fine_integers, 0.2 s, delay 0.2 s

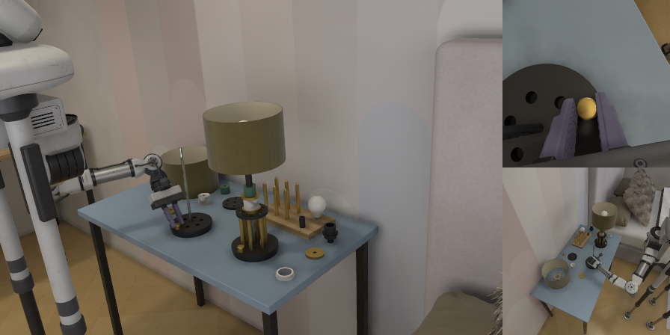R 618 77 45, -9 -57 -82, -99 16 0, 21. Base. Camera -259 -1215 802, 65 67 -35, 69 -72 -8
61830,7736,4503,17000,-19940,5418,2059,0,0,0

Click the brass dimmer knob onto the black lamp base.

61822,7741,4655,17057,-19975,5281,8,0,14,-3
